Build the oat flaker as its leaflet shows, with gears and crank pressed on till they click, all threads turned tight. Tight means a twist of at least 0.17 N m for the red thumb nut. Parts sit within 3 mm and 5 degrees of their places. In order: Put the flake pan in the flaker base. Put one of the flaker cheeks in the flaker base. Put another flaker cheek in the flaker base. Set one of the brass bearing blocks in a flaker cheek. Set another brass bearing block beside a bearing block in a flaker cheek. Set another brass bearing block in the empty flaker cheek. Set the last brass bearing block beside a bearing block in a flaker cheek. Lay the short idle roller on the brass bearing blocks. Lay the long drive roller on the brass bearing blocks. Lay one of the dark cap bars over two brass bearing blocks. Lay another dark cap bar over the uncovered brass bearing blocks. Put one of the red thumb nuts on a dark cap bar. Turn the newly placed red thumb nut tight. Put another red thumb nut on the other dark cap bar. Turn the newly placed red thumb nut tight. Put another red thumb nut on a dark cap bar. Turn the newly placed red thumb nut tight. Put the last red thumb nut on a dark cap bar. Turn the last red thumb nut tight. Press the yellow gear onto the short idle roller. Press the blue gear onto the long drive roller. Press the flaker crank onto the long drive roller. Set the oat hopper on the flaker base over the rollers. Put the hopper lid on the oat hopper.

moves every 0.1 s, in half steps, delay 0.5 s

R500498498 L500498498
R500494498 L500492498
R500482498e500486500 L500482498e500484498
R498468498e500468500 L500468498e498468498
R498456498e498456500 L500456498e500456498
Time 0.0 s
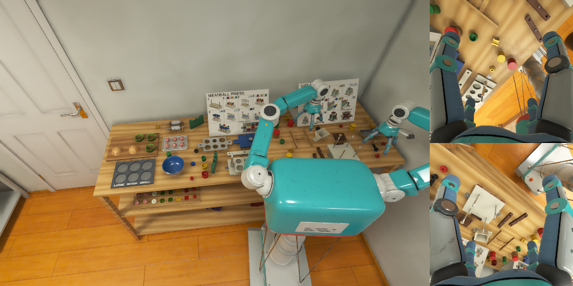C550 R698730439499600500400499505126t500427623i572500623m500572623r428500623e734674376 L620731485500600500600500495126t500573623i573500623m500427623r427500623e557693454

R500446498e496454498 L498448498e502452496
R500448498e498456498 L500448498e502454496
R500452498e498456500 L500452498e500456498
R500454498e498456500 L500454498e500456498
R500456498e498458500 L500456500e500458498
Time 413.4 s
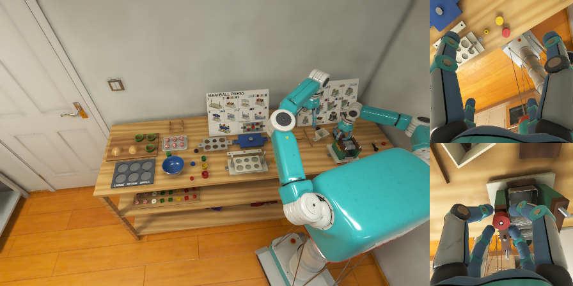C550 R680771487498600500568501427034t500476623i523500623m500524623r477500623e736707441 L601699458499600500594501533126t500573623i573500623m500427623r427500623e555659405

Rt500504501i496500501r504500501
R500498498500502500500t500504500m500494500r505500500
R500498498500504500500t500506500i494500500m500494500r506500500
R502496498500512500500t500506500i494500500m500499500r506500500
R500496498500526500500t500505500i494500500r501500500
R500498498500562500500t500501500i497500499m500496499r503500499
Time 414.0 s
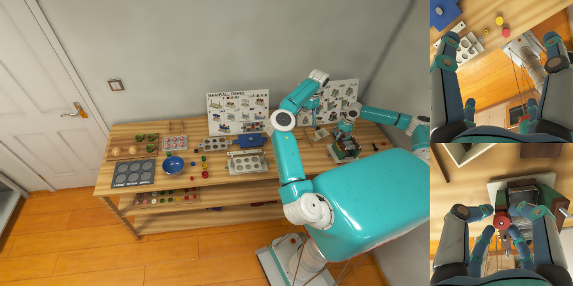C550 R680771487498600499569501427033t500477623i523500623m500523623r477500623e736706441 L601699458499600500594501533126t500573623i573500623m500427623r427500623e555659405

R502498498500594498500t500509495i486500492m500483492r515500492
R500498498500608498500t500514491i477500485m500474485r524500486
R500496498500612500500t500515491i477500486r524500486
R500496498500614500500
R500496500500614500500t500515492i477500486m500476486r524500486
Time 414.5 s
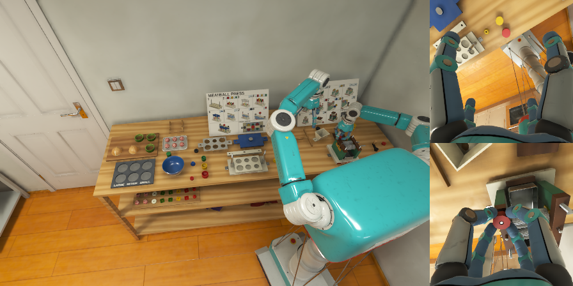C550 R680771487498600499560501420023t500483624i517500624m500520624r482500624e736707441 L601699458499600500594501533126t500573623i573500623m500427623r427500623e555659405

R500494500500612500500
R498494500500612500500t500516491i475500485m500475485r525500485
R498494500500614498500t500518489i473500482m500472482r527500482
R498494500500614498500t500520487i470500479m500470479r530500479e498506498
R500494500500612500500
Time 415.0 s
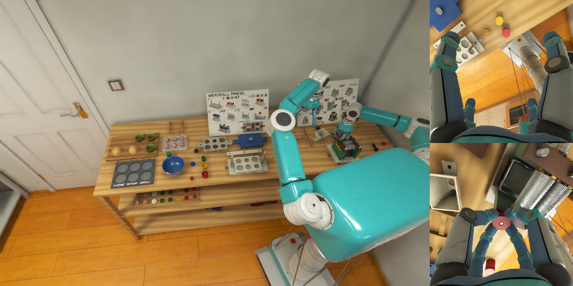C550 R680772487498600499467499405018t500485622i515500623m500516623r484500623e736710440 L601699459499600500594501533126t500573623i573500623m500427623r427500623e555659405

R500494500500612500500m500470480r529500480
R498496500500612500500
R500496500500612500500
R500496500500614500500
R500496500500614498500
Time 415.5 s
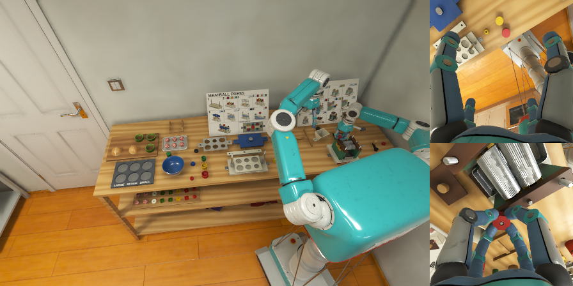C550 R680772487499600499402499483017t500485622i515500623m500516623r485500623e736713440 L601699458499600500594501533126t500573623i573500623m500427623r427500623e555659405

R500496500500612498500
R500496500500612500500
R500496500500614500500
R502496500498614498500e494514497
R502496500498612498500
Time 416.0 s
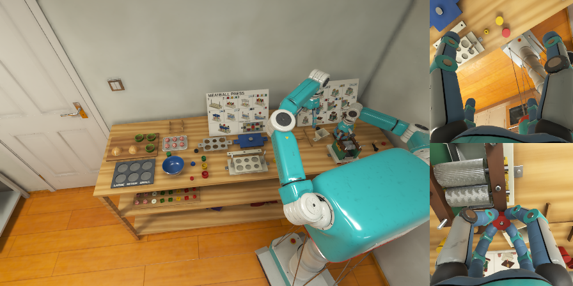C550 R680772487498600499436499577017t500486622i515500623m500516623r485500623e735717438 L601699458499600500594501533126t500573623i573500623m500427623r427500623e555659405

R502496500500612498500
R502496498500612498500
R502496498500614500500
R502496498500614498500
R502496498500612498500
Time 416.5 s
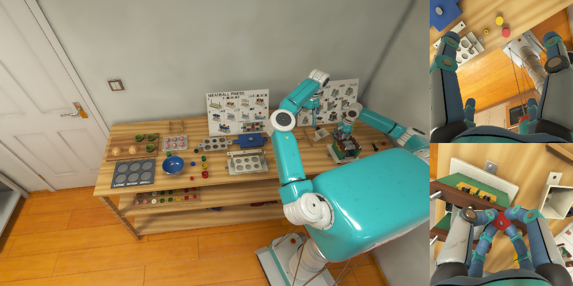C550 R680772487498600499536501593017t500485622i515500623m500516623r485500623e733722437 L601699458499600500594501533126t500573623i573500623m500427623r427500623e555659405

R502496498500612498500e487522491
R502496496500604498500
R502496496500566500500
hold
R502496496500504500500
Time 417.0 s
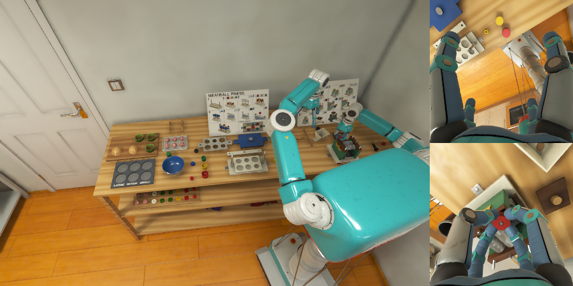C550 R680772487498600499599502514017t500486622i515500623m500516623r485500623e730729435 L601699459499600500594501533126t500573623i573500623m500427623r427500623e555659405

hold
hold
Rt500515491i476500485m500477486r523500486
R502496496500494500500t500505497i491500496m500491496r509500496
R502496496500480500500t500499500i501500500m500501500r499500500
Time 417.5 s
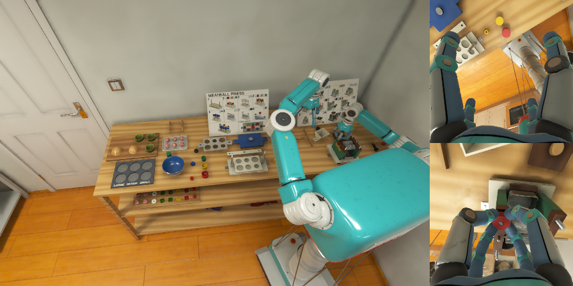C550 R680772488498600500584501445017t500485622i515500623m500516623r485500623e727733433 L601699459499600500594501533126t500573623i573500623m500427623r427500623e555659405

R500496496500462500500t500498500i502500500m500502500r498500500
R500498496500430500500t500497500i503500500m500503500r497500500
R500498498500402502500t500497500i503500500m500504500r496500500
R502496498500390502500t500497500i503500500r497500500
R500496498500388502500
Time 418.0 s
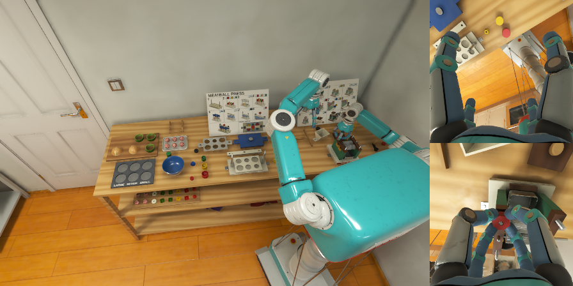C550 R680772488498600500585501447019t500484623i515500623m500516623r484500623e727733433 L601699459499600500594501533126t500573623i573500623m500427623r427500623e555659405

R500496500500388502500i502500500r499500500
R500498500500388502500t500499500i502500500m500501500r499500500e515470509
R500498498502388502500t500499500r499500500
R502496498502388502500r499500500
R502496498500388502500t500499500
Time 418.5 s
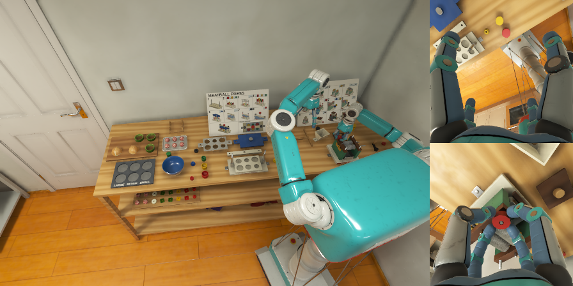C550 R680772487499600499597501523028t500480623i520500623m500521623r480500623e730729435 L601699458499600500594501533126t500573623i573500623m500427623r427500623e555659405

R500496500500388500500
R500498500500388500500
R500496498500388502500
R502496498500388502500
R502496498502388502500
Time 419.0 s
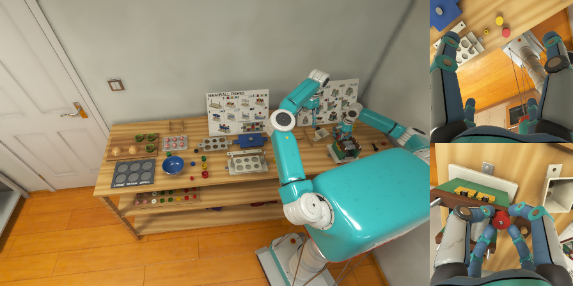C550 R680772487498600500528501596030t500479623i522500623m500522623r478500623e733722437 L601699458499600500594501533126t500573623i573500623m500427623r427500623e555659405

R500498498502390502500
R500498498500388500500
R500496500500388500500
R500496500502388502500
R500498498502388502500
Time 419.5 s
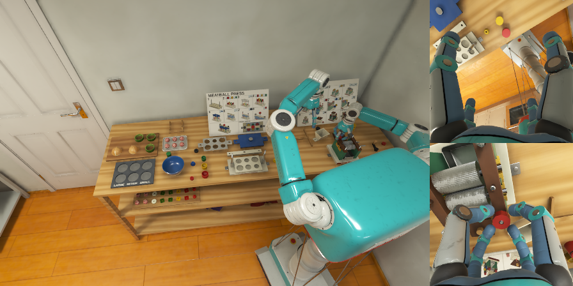C550 R680772487498600499430499572031t500478623i522500623m500522623r478500623e735717438 L601699458499600500594501533126t500573623i573500623m500427623r427500623e555659405

R502498498500388500500
R502496498500388500500
R500496498502388500500
R500498498502388502500
R500496498500390502500
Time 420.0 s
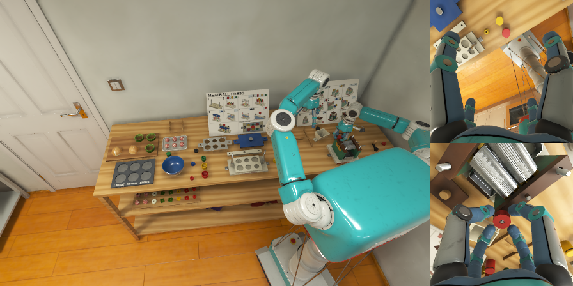C550 R680772487498600500403498475031t500478623i522500623m500522623r478500623e736713440 L601699459499600500594501533126t500573623i573500623m500427623r427500623e555659405

R502496500500390500500
R502496500502388500500
R500498498502388500500
R500496498500396502500
R500496498500434502500
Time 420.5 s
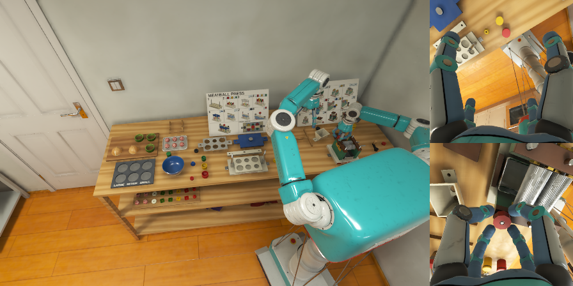C550 R680772487498600499474499404031t500478623i522500623m500522623r478500623e736710441 L601699458499600500594501533126t500573623i573500623m500427623r427500623e555659405

R500498498500476500500
hold
hold
R502496498t500503500i495500500m500496500r504500500
Rt500504500i494500500m500495500r505500500
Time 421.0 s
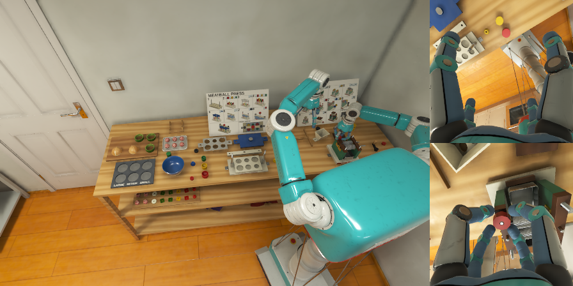C550 R680772487498600499566501424031t500478623i522500623m500522623r478500623e736707441 L601699458499600500594501533126t500573623i573500623m500427623r427500623e555659405

R502498498500502500500m500495500r505500500
R500498498500504500500t500504501i494500500m500495500r505500500
R500498498500512500500t500504501i494500500m500499500r501500500
R500498500500526500500t500505500i499500499
R500498498500562500500t500505498i491500496m500490496r510500496
R500498498500596500500t500512493i479500488m500478488r522500488
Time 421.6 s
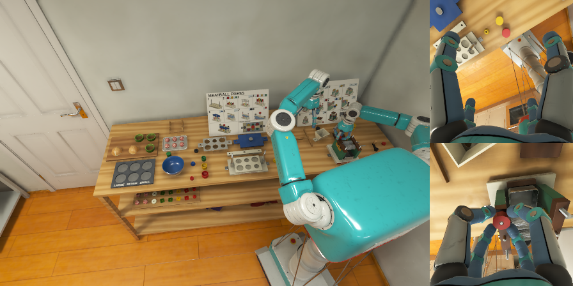C550 R680772487498600499569501428025t500481623i518500624m500519623r481500623e736707441 L601699458499600500594501533126t500573623i573500623m500427623r427500623e555659405

R500498498500608500500t500515491i475500485m500473485r526500485e502502498
R500498498500612498500t500514491m500474485
R500496498500612498500t500516490i474500483m500472482r527500483
R498496498500612500500t500516490i473500482m500470481r528500482
R498496498500614500500t500518488i470501479m500468478r530501479
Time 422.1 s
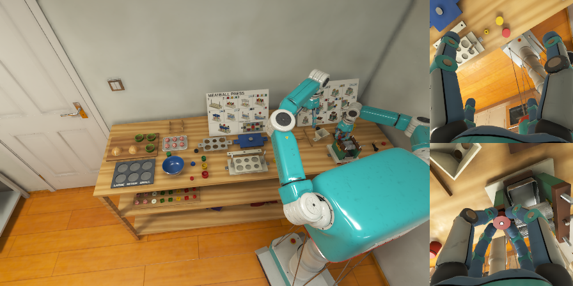C550 R680772487498600499540500408021t500484624i516500624m500518624r482500624e736708441 L601699459499600500594501533126t500573623i573500623m500427623r427500623e555659405

R498496498500614500500t500519488i469501478r531501479
R498496498500612500500i469501478r530501479
R498496500500612500500i469501478r530501479
R498496500500612500500
R498496500500614498500
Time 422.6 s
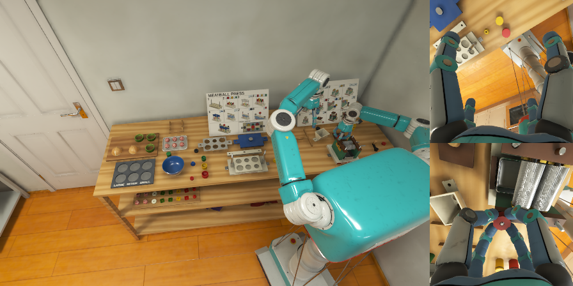C550 R681772487498600499440498420018t500485622i515500623m500517623r484500623e736710441 L601699458499600500594501533126t500573623i573500623m500427623r427500623e555659405

R498496500500614498500
R498496500500612500500
R500496500500612500500
R500498500500612500500i469501478r530501480e496514496
R500498500500614498500
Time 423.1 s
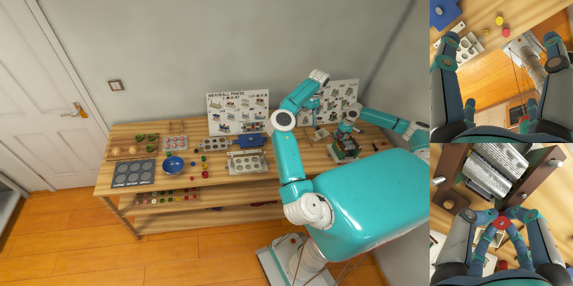C550 R680772487498600499401498513018t500485622i515500623m500516623r484500623e736714439 L601699458499600500594501533126t500573623i573500623m500427623r427500623e555659405

R500496500500614498500
R500496500500612500500
R500498500500612500500
R502498500500612498500
R502498500498614498500i469501478r530501480e492516497
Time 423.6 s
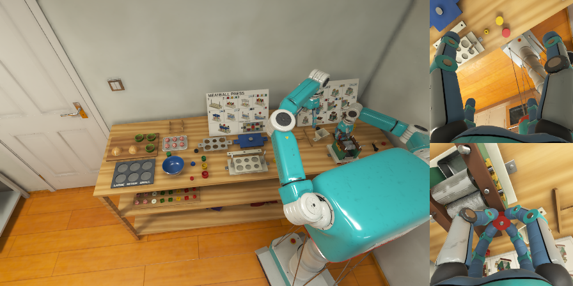C550 R680772487498600499463500593018t500485622i515500623m500516623r484500623e735718438 L601699458499600500594501533126t500573623i573500623m500427623r427500623e555659405

R502498500498614498500i469501478r530501480
R502498498500612498500i469501478r530501480
R502498498500612498500i469501478r530501480
R502498498500612498500i469501478r530501480
R502498498500612498500i469501478r530501480
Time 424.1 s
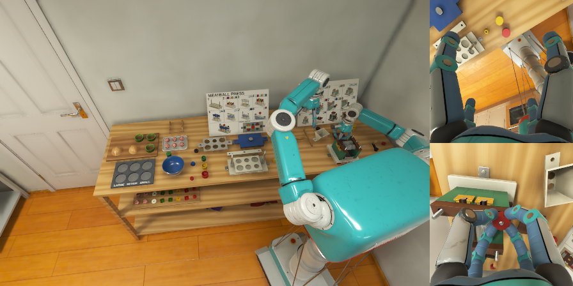C550 R680772487498600499563501578018t500485622i515500623m500516623r484500623e732723436 L601699458499600500594501533126t500573623i573500623m500427623r427500623e555659405

R502498496500606500500i469501478r530501480
R502498496500566500500i469501478r530502480e493512495
Ri469502478r530502480
R502498496500504500500i469502478r530502480
Ri469502478r530502480
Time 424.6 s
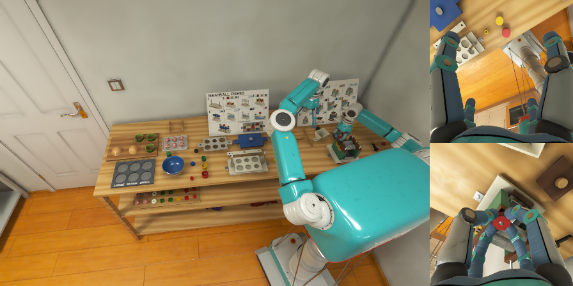C550 R680772487499600499599501483018t500485622i515500623m500516623r484500623e729729435 L601699459499600500594501533126t500573623i573500623m500427623r427500623e555659405

Ri469502478r530502480
Rt500515491i476501484m500476485r524501486
Rt500505497i491501496m500491496r509501496
R502498496498494500500t500499500i501500500m500501500r499500500
R500498496500480500500t500498500i502500500m500502500r498500500
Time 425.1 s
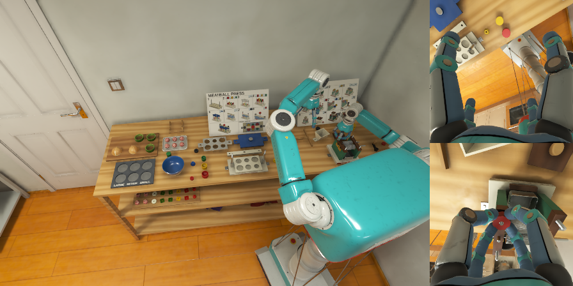C550 R680772488498600500584501445018t500485622i515500623m500516623r484500623e727732433 L601699459499600500594501533126t500573623i573500623m500427623r427500623e555659405

R500498496500462500500t500497500i503500500m500503500r497500500
R500498498500430502500t500497500i503500500m500504500r496500500
R500496500500402502500t500497500i503500500
R500496500500390502500i504500500
R502496498502388502500m500502500
R502496498502390502500t500499500r499500500
R500496498500390502500
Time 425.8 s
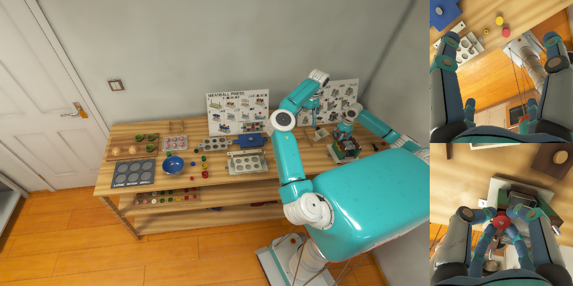C550 R680772487499600499593501464024t500481623i519500624m500519623r481500623e728732434 L601699458499600500594501533126t500573623i573500623m500427623r427500623e555659405

R500496500500388502500
R500496500500388502500t500499501
R502498498500388500500
R500496498502388502500t500499500
R500496498502388502500e509476507
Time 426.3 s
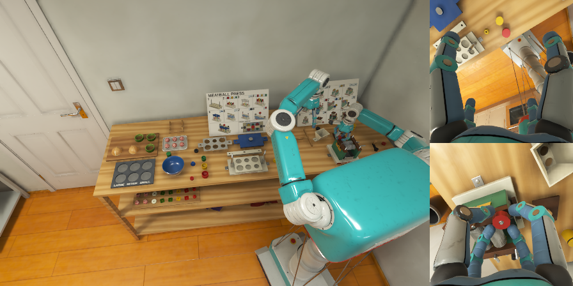C550 R680772487498600500579502561030t500479623i523500624m500522623r478500623e732726436 L601699458499600500594501533126t500573623i573500623m500427623r427500623e555659405

R500498498500390500500
R500498500500390500500
R502496500500388502500
R502496498500388502500
R500496498502388502500
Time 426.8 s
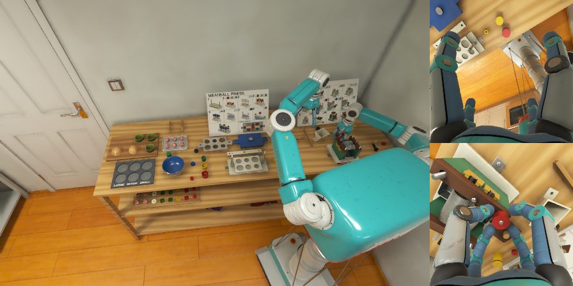C550 R680772487498600500486500599032t500478623i523500624m500522623r478500623e734720437 L601699458499600500594501533126t500573623i573500623m500427623r427500623e555659405

R500498498502388500500
R500496498500388500500
R500496498500388500500
R502498500500390502500
R500496500500390502500
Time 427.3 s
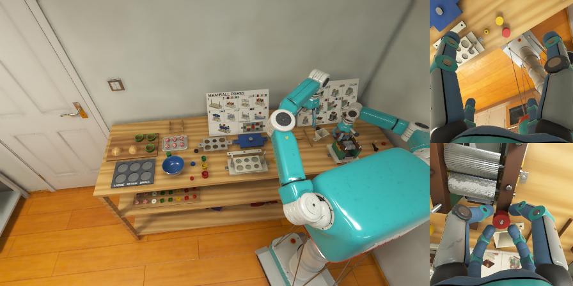C550 R680772487498600499407499537032t500477623i523500624m500522623r478500623e735715439 L601699458499600500594501533126t500573623i573500623m500427623r427500623e555659405

R500496498502388502500
R500498498502388502500
R502498498502388500500
R502496498500388500500
R500496498500388500500
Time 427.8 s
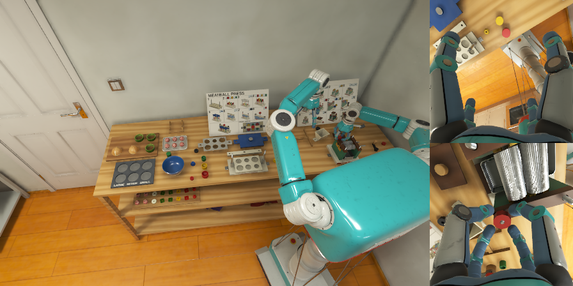C550 R680772487498600499421498438032t500477623i523500624m500522623r478500623e736711440 L601699458499600500594501533126t500573623i573500623m500427623r427500623e555659405

R500498498500390502500
R500498498502396502500
R502496500502434500500
hold
hold
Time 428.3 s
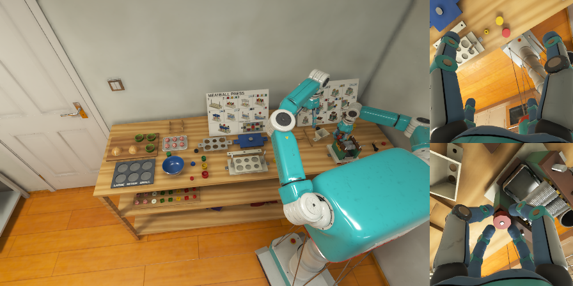C550 R680772487498600499515499401032t500477623i523500624m500522623r478500623e736708441 L601699458499600500594501533126t500573623i573500623m500427623r427500623e555659405

hold
Rt500504500i494500499m500495500r505500500
hold
Rt500504500i494500500m500495500r505500500
R500498498500502500500t500504500i495500500r505500500
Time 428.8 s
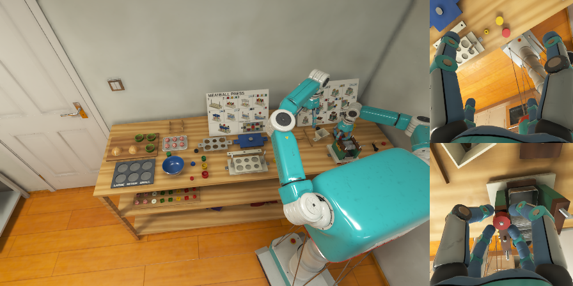C550 R680772487499600500568501427032t500477623i523500624m500522623r478500623e736707441 L601699459499600500594501533126t500573623i573500623m500427623r427500623e555659405

R500498498500512500500t500504500i495500500m500500499r501500499
R500498498500528500500t500504500i500500499r500500499
R500498498500560500500t500505500i500500499
R500498498500592500500t500507497i487500494m500487495r514500495e500500500
R502498498500606500500t500512493i477500488m500478489r522500489
R502496498500608500500
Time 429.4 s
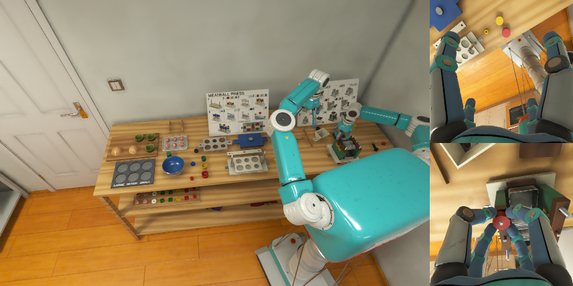C550 R680772487499600500567501426023t500482623i517500624m500519624r482500624e736707441 L601699458499600500594501533126t500573623i573500623m500427623r427500623e555659405

R500496498498610500500t500513491i476500486m500477487r522500487
R500496498498610500500t500513492m500478488
R500496498500610498500
R498496496500610498500t500515491i474500483m500475485r524500485
R498496498500610500500
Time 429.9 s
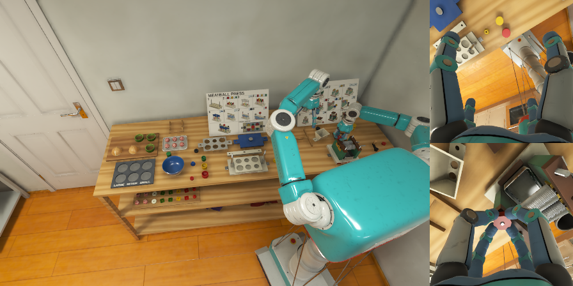C550 R680772487498600500501500400018t500486623i516500623m500517622r484500623e736707441 L601699459499600500594501533126t500573623i573500623m500427623r427500623e555659405

R498496498500608500500t500517490i471500481m501473483r527500483
R498496498500608500500t500519488i469500478m501471481r529500480
R498496498500610500500m501471481
R498496498500610500500m501471481
R498496500500610500500m501471481
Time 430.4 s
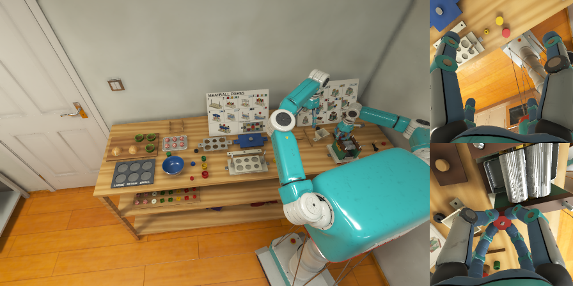C550 R681772487499600499414498448017t500486622i516500623m500517622r485500622e736711440 L601699459499600500594501533126t500573623i573500623m500427623r427500623e555659405

R498496500500610498500
R498496500500610498500m501471481
R498496500500610500500m501471481e498510496
R498496500500610500500m502471481
R498496502500610500500i469500479m502471481
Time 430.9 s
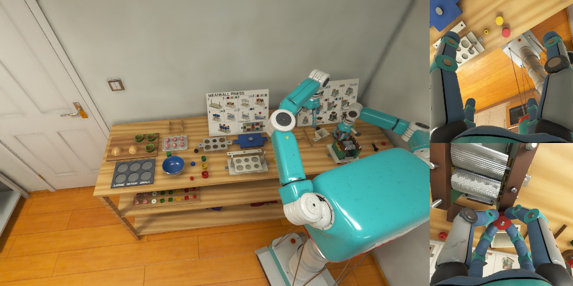C550 R681772487498600499412499547017t500486622i515500623m500516622r485500622e735715439 L601699458499600500594501533126t500573623i573500623m500427623r427500623e555659405

R498496502500610500500m502471481
R500496502500610498500m502471481
R500496502500608498500m502471481
R500496500500592500500i470500479m502471481
R502496500500574500500m502471481
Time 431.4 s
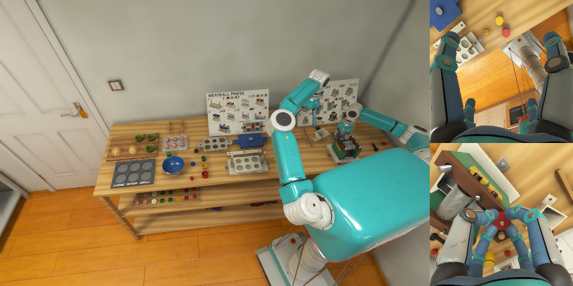C550 R680772487498600499494501600017t500486622i515500623m500516622r485500622e734719438 L601699458499600500594501533126t500573623i573500623m500427623r427500623e555659405

R502496500500558500500i470500480m502471481
R502496500500546498500m502471481
R502496500500526498500m502471481
R502496500500510500500t501518488m503471480r529499479
Rt501518488m503471480
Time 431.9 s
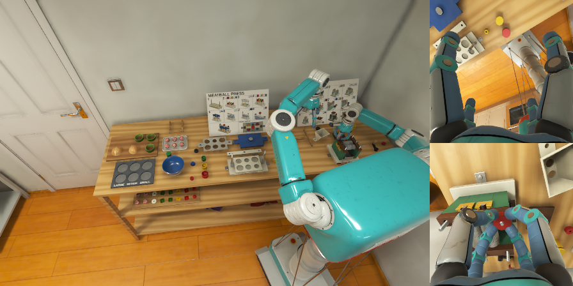C550 R680772487498600499577502564017t500486622i515500623m500517622r485500622e732724436 L601699458499600500594501533126t500573623i573500623m500427623r427500623e555659405

Rt501518488m503471481r530499479
Rt501514492i476500486m502477487r523499486
Rt500505497i491500496m501492496r509500496
Rt500499500i501500500m500501500r499500500
Rt500498500i502500500m500502500r498500500
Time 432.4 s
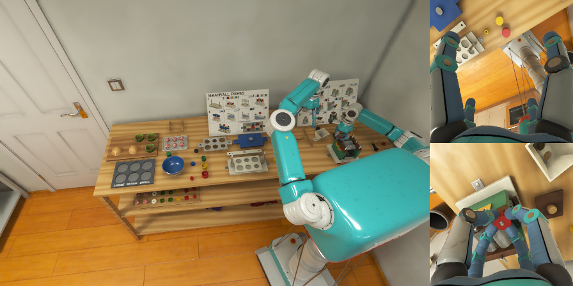C550 R680772487498600499591502542017t500486622i515500623m500517622r485500622e731726436 L601699458499600500594501533126t500573623i573500623m500427623r427500623e555659405

Rt500497500i503500500m500503500r497500500
Rt500497500i504500500m500504500r497500500
Rt500492500i509500499m500507500r492500500
R500498498i507500499m500505500r493500500
Ri505500500r495500500
hold
Rm500501500
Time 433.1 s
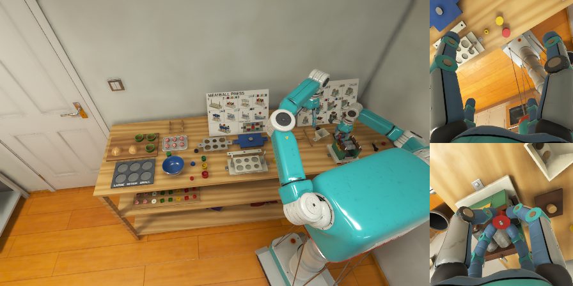C550 R680772487498600499591502541024t500482623i518500623m500519622r482500623e731726436 L601699458499600500594501533126t500573623i573500623m500427623r427500623e555659405

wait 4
R500492498
R500486498
R502472500
R502462500
R502462498
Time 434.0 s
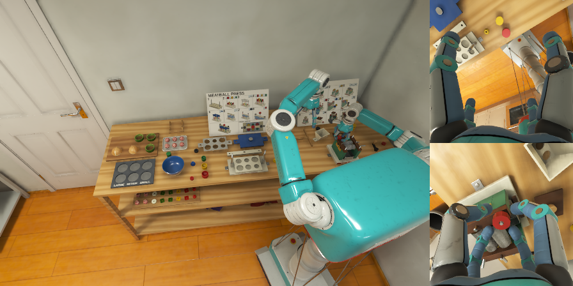C550 R680772487498600499591502541037t500475623i526500623m500525623r475500623e731726436 L601699458499600500594501533126t500573623i573500623m500427623r427500623e555659405

R502468498
hold
R500492498
hold
hold
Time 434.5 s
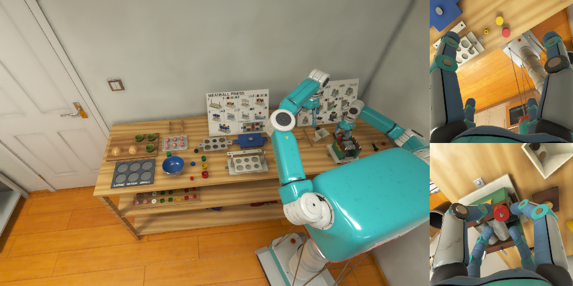C550 R680766487498600499591502541037t500475623i526500623m500525623r475500623e732724436 L601699458499600500594501533126t500573623i573500623m500427623r427500623e555659405

R498498498
B499499507
B499499518
L500496496 B498499532
L498496496 B497500544
R498496498 B496502552
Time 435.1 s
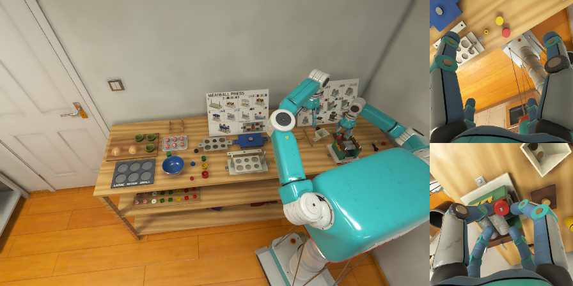C550 R680763487498600499591502541037t500475623i526500623m500525623r475500623e732723437 L601699458499600500594501533126t500573623i573500623m500427623r427500623e555659405

R498498500 L498498498 B496503560
R498500502 L498500500500498500500 B496505569
B496507574
R498498500 B496509576
B496512577
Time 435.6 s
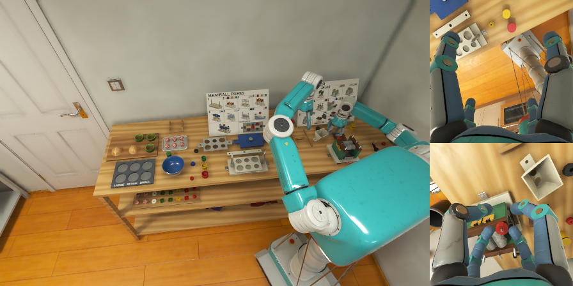C550 R667763491498600499586502551037t500475623i526500623m500525623r475500623e725723445 L591699454499600500590501543126t500573623i573500623m500427623r427500623e551659398

B496514575
B496517572
B497519567
B498522557
B499523544
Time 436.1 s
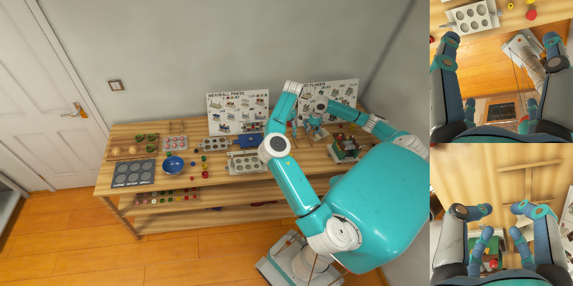C550 R632763494499600499571502571037t500475623i526500623m500525623r475500623e700723464 L568699439499600500576501565126t500573623i573500623m500427623r427500623e544659376

R502498501 B500525527
B500527512
R505496499 L504496500500502500500
hold
hold
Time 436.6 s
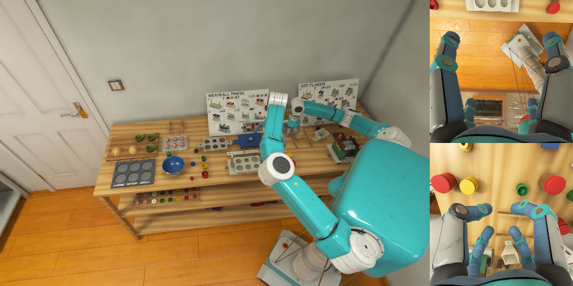C550 R601763490499600498553502585037t500475623i526500623m500525623r475500623e673723476 L551699422499600500560500580126t500573623i573500623m500427623r427500623e542659354

hold
R500498500
hold
hold
hold
